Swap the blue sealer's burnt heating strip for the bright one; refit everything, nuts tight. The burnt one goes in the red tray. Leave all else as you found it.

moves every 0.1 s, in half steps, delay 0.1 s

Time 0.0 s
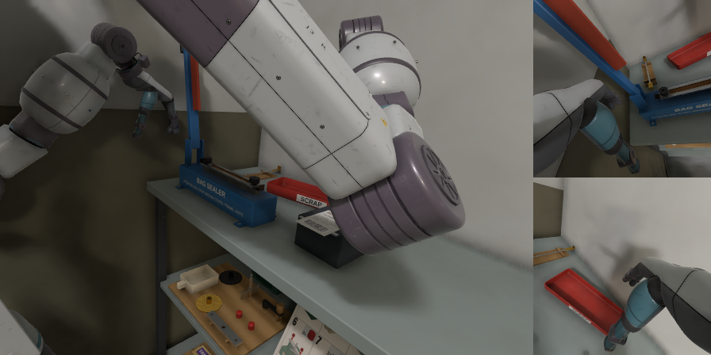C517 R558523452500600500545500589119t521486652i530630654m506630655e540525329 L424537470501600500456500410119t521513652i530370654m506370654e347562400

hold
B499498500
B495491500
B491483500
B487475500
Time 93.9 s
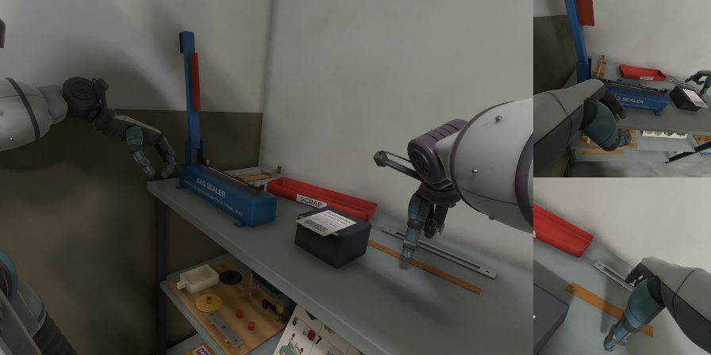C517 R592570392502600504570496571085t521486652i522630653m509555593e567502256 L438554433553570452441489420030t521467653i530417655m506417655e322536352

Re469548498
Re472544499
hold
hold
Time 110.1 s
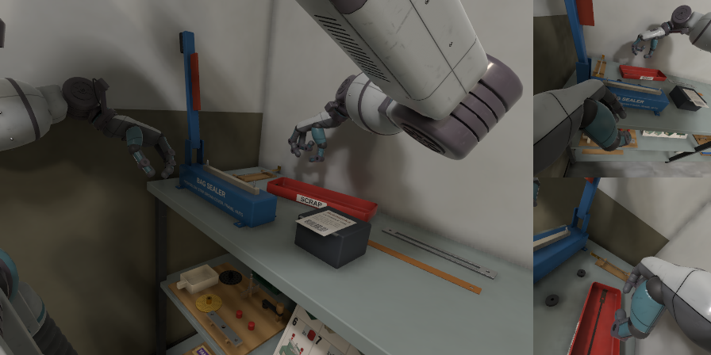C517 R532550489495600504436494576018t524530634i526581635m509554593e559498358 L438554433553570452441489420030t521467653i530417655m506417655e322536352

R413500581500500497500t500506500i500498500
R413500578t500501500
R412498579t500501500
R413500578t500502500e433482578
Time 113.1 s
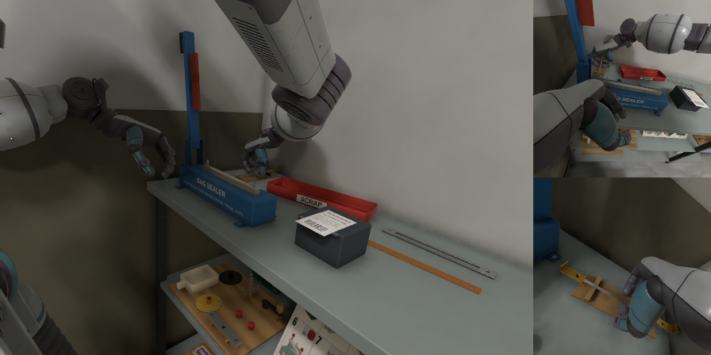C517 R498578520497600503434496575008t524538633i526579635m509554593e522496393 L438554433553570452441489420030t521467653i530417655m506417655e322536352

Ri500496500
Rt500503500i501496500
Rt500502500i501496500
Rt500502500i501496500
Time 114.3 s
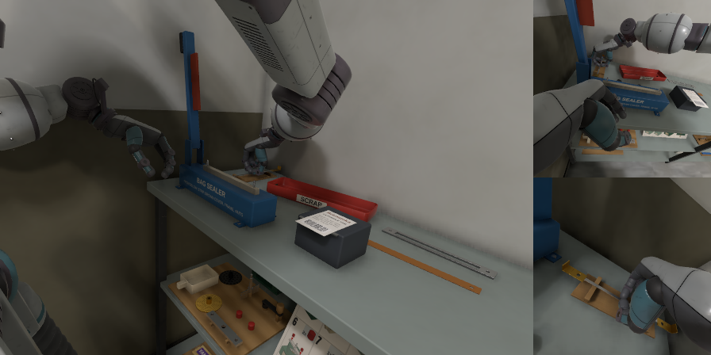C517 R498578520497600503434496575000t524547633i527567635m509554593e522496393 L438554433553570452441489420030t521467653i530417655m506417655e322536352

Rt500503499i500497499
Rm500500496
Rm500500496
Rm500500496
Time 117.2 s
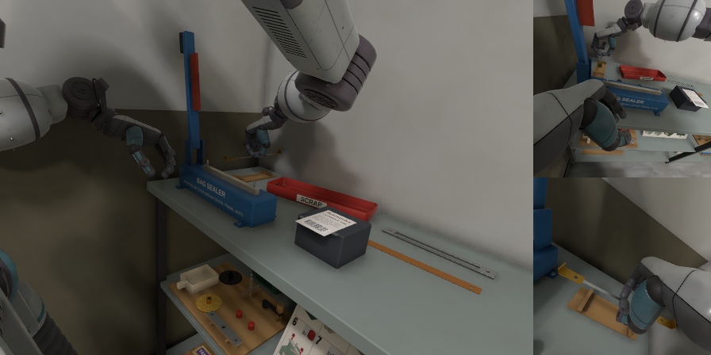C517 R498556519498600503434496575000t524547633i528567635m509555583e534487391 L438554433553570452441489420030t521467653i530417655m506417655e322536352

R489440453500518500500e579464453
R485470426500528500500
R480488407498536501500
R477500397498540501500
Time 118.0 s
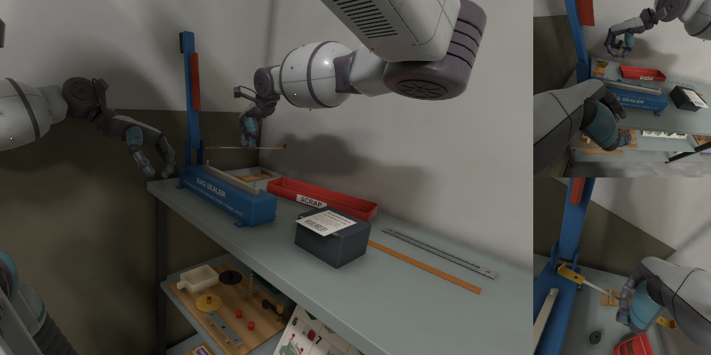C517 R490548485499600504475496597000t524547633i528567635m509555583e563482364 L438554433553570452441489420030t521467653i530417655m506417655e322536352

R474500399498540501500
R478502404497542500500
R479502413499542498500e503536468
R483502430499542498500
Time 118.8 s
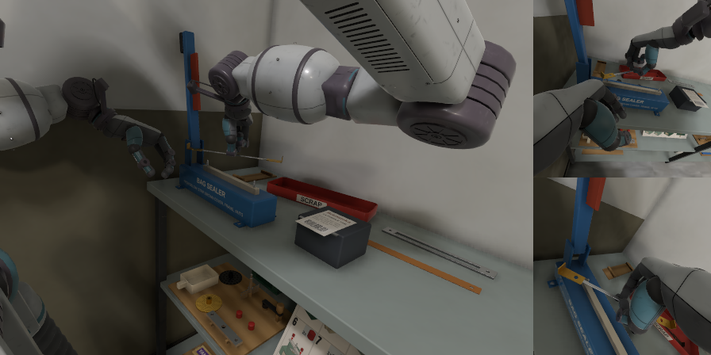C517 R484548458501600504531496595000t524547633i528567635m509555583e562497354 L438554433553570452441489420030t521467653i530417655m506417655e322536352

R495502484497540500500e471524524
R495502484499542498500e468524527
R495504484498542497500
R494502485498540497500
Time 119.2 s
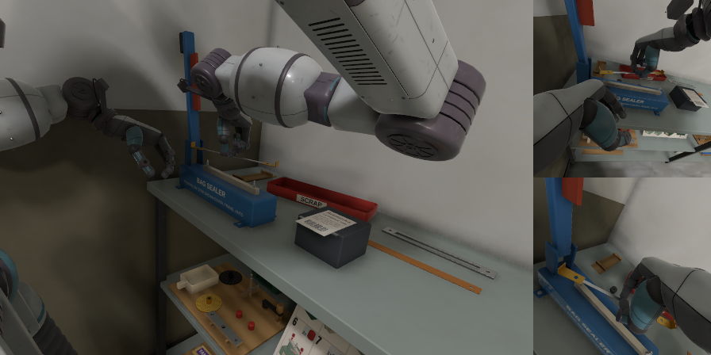C517 R483548454502600504557496582000t524547633i528567635m509555583e557502357 L438554433553570452441489420030t521467653i530417655m506417655e322536352

R494504485496540498500
R495506486497536500500
R496512488497530500500e469522518
R497520492499520498500
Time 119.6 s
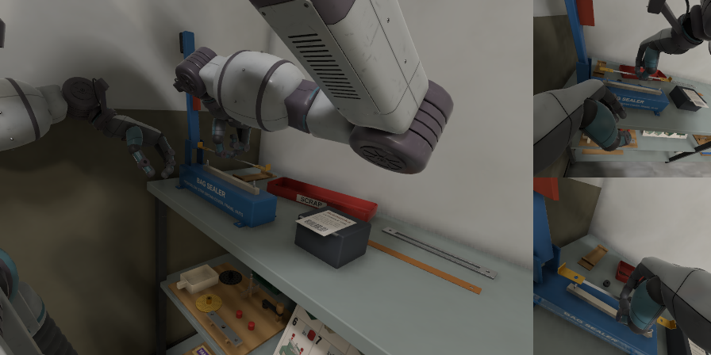C517 R482549451502600502575497566000t524547633i528567635m509555583e550509360 L438554433553570452441489420030t521467653i530417655m506417655e322536352

R496526495499512498500
R499524498
R500516500
R501510502499500498500
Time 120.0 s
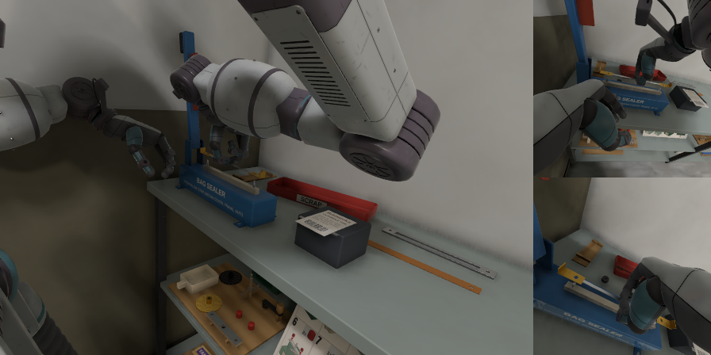C517 R482553451503600502579496562000t524547633i528567635m509555583e548511361 L438554433553570452441489420030t521467653i530417655m506417655e322536352

hold
R500500500
hold
hold
hold
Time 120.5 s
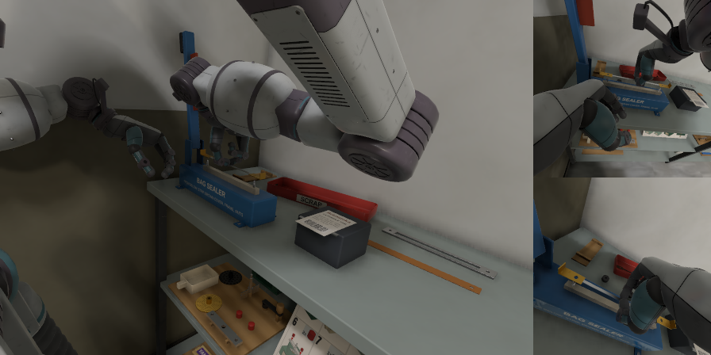C517 R482554451504600502579496562000t524547633i528567635m509555583e548511361 L438554433553570452441489420030t521467653i530417655m506417655e322536352

hold
R500510500
R499518498501498502500
R499518498
hold
R500504500
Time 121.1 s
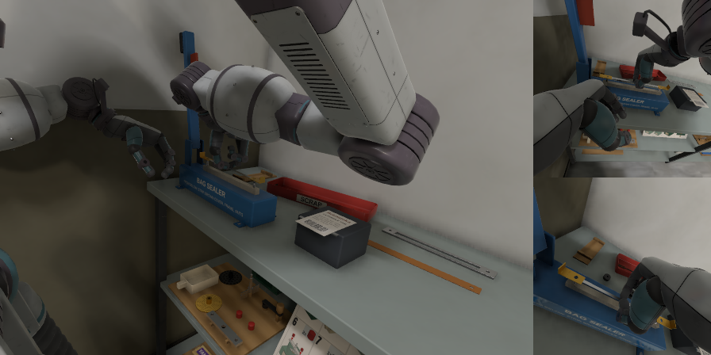C517 R482556451503600502578496562000t524547633i528567635m509555583e548512360 L438554433553570452441489420030t521467653i530417655m506417655e322536352

R500506500
R500506500500502500500
hold
R500500500500500500500
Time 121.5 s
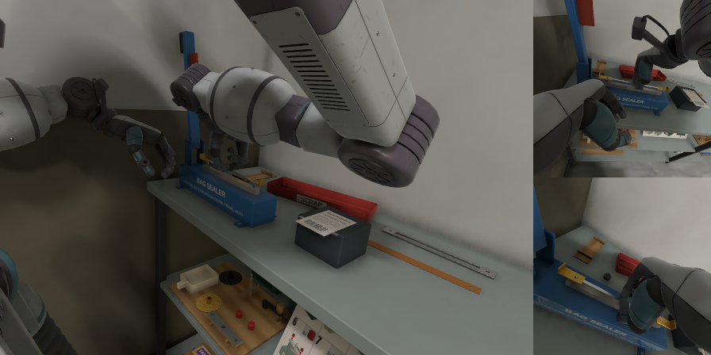C517 R482557451503600502579497562000t524547633i528567635m509555583e548513359 L438554433553570452441489420030t521467653i530417655m506417655e322536352

R500502500500496500500
hold
R500502500500500500500
hold
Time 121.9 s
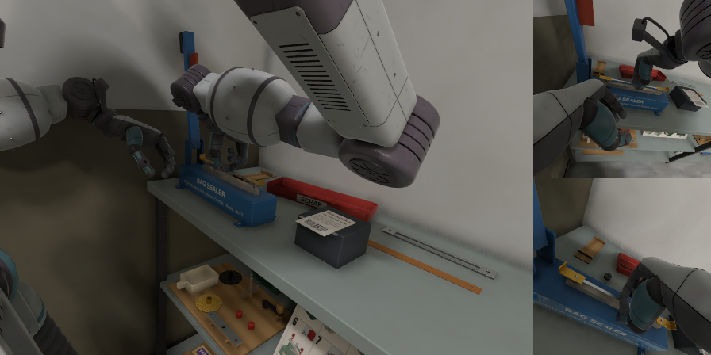C517 R482558451503600502577497563000t524547633i528567635m509555583e548513359 L438554433553570452441489420030t521467653i530417655m506417655e322536352

hold
hold
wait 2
R501504502e502496503
R501508502e501496502
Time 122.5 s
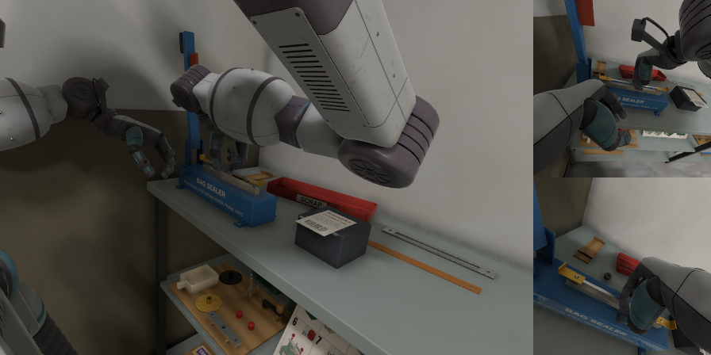C517 R482558451503600502578497563000t524547633i528567635m509555583e548513359 L438554433553570452441489420030t521467653i530417655m506417655e322536352

R501512502
R500512500t501502500
Rt500501500i500499500
Rt500499500i500501500
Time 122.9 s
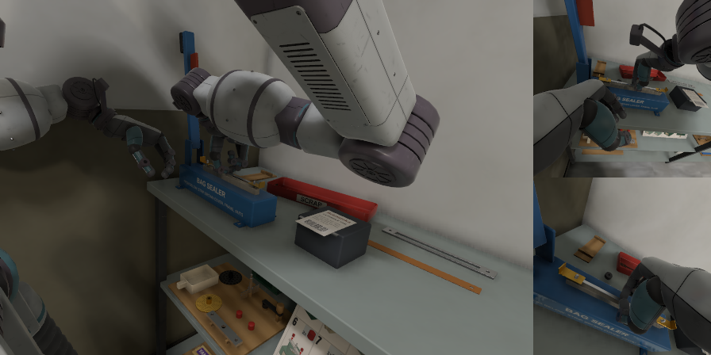C517 R482560451503600502578497563000t524547633i528567635m509555583e548513359 L438554433553570452441489420030t521467653i530417655m506417655e322536352

hold
Rt500498500i500502500
hold
Rt500496500i499504500m500500501
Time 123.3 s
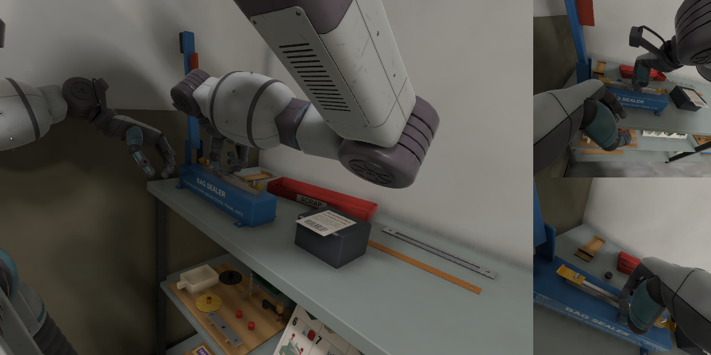C517 R482560451503600502578497563000t524546633i528568636m509555583e548513359 L438554433553570452441489420030t521467653i530417655m506417655e322536352

Rt500493500i499508500m500499505
Rt500493500i499508500m500500507
Rt500496500i499506500m500500507
Rm500500505
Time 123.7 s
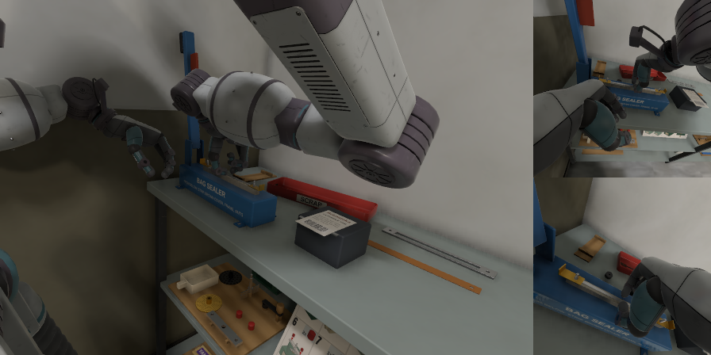C517 R482560451503600502578497563006t524539633i526576635m509554589e548513359 L438554433553570452441489420030t521467653i530417655m506417655e322536352

hold
hold
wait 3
R500492500
R502482499
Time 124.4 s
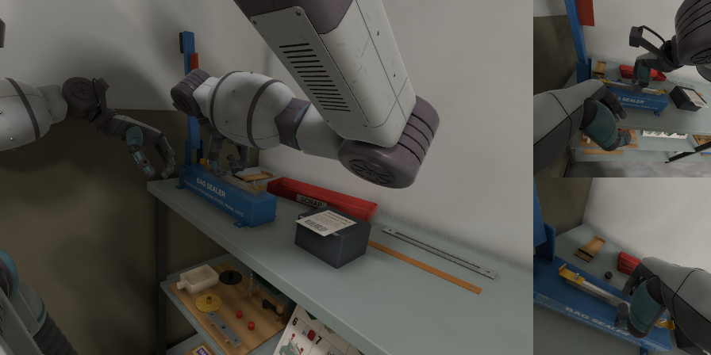C517 R482560451503600502578497563007t524539633i526578636m509554592e548513359 L438554433553570452441489420030t521467653i530417655m506417655e322536352

R503468498500496500500
R509460496t501499500i500501500
R529460486500496500500t500496500i499504500e534474485
R551472471500496500500t500492501i499508500e548474464
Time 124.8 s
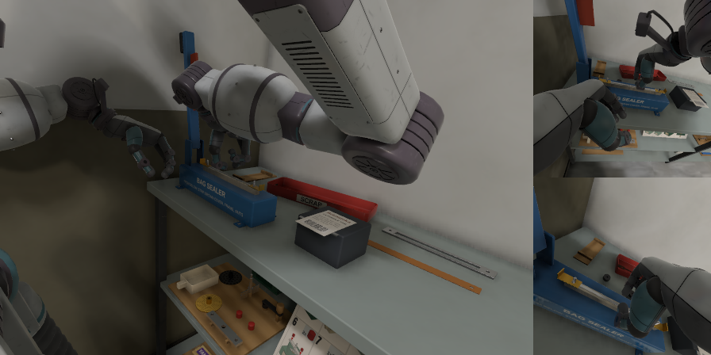C517 R483553450503600502577496564008t524538633i526578636m509554592e551510358 L438554433553570452441489420030t521467653i530417655m506417655e322536352

R579486458t500492501i499508500e562474433
R596496448t500495500e568478411
R606498445e569474398
R605500443500498500500e565474393
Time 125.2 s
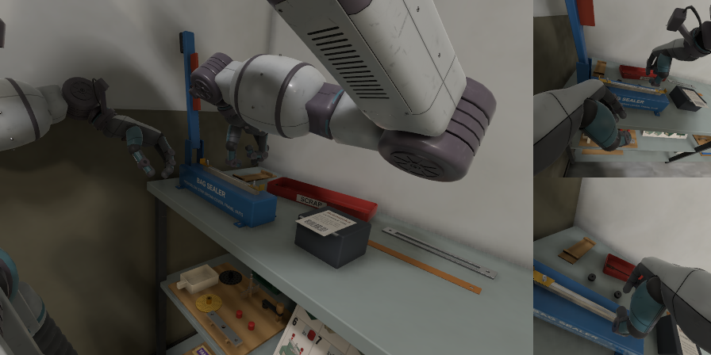C517 R500551441503600503576496565020t524530634i525587636m509554592e564505342 L438554433553570452441490420030t521467653i530417655m506417655e322536352

R606498445500498500500e559470393
R605502443e554468392
R606502445e547464389
R606500445e540462390
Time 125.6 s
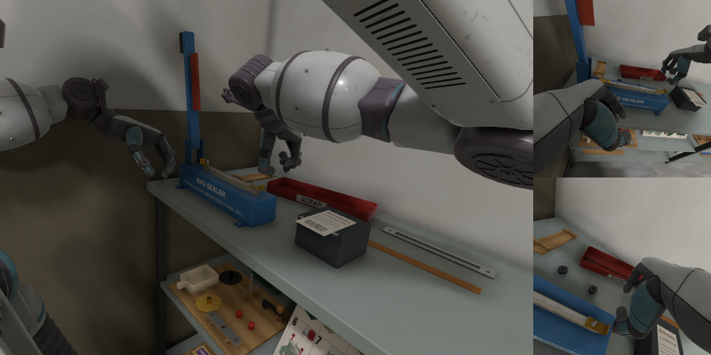C517 R524551429503600502575496566020t524530633i525587636m509554592e575498320 L438554433553570452441489420030t521467653i530417655m506417655e322536352

R605500443e533460388
R605502443e527462390
R605500443500498500500e521458392
R605500443e516458395
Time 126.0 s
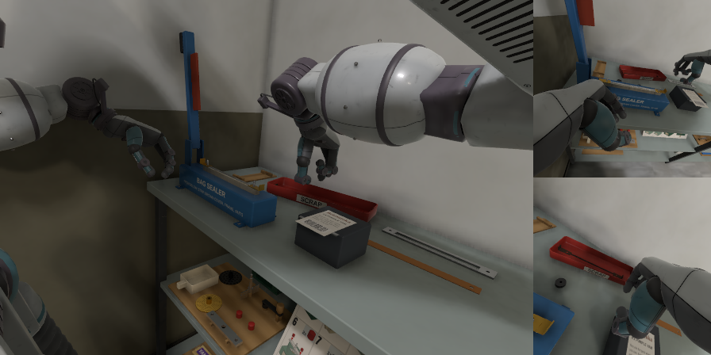C517 R542551419503600502575496566020t524530633i525587636m509554592e581490298 L438554433553570452441490420030t521467653i530417655m506417655e322536352

R606498445e510458397
R606500445e505458404
R606500445e500458407
R603500444e497460412
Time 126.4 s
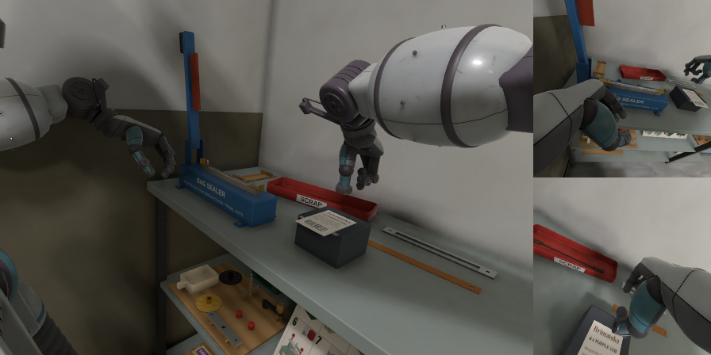C517 R564551407503600502574496567020t524530633i525587636m509554592e582482278 L438554433553570452441489420030t521467653i530417655m506417655e322536352

R603500444e493462418
R602504446500498500500e492466426
R591518451e490476440
R571538461500498500500
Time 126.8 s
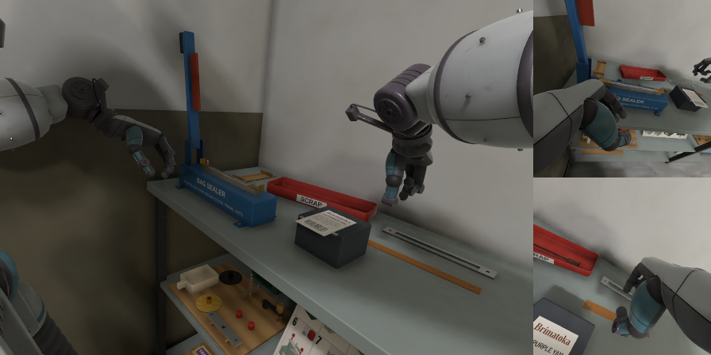C517 R584551396503600502574496568020t524530633i525587636m509554592e581475263 L438554433553570452441489420030t521467653i530417655m506417655e322536352

R543568477500496500500
R522592489500496500500
R505600496500496500500
R502588499502496499500e494534512
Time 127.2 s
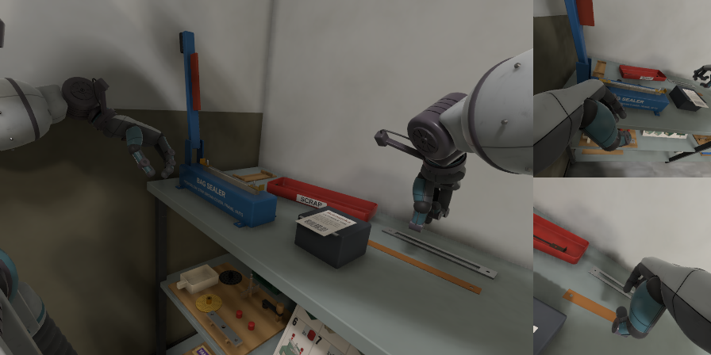C517 R593568392502600502572497570020t524530633i525587636m509554592e579480262 L438554433553570452441489420030t521467653i530417655m506417655e322536352

R498564501e497522512
R498540501
R498516501
hold
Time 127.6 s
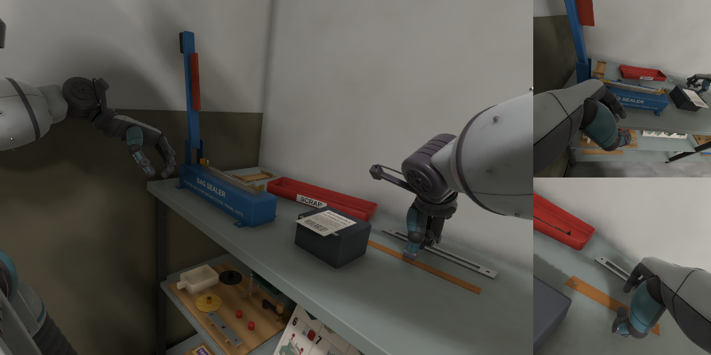C517 R593577392503600503571496570020t524530633i525587636m509554592e578483263 L438554433553570452441490420030t521467653i530417655m506417655e322536352

R500500500
hold
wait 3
R500504500
R502510499
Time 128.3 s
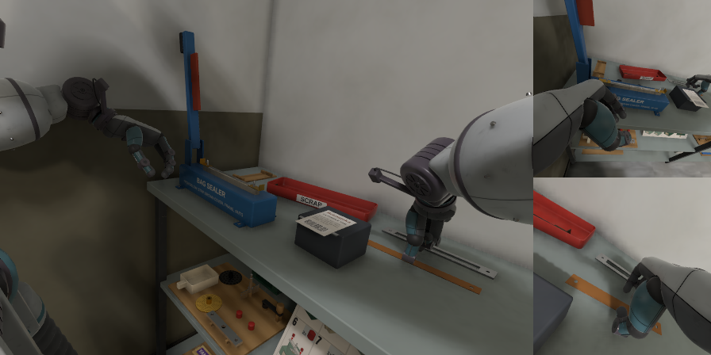C517 R593578392503600503571496570020t524530633i525587636m509554592e578484263 L438554433553570452441489420030t521467653i530417655m506417655e322536352

R502518499
R500524500
R500522500
R498516501
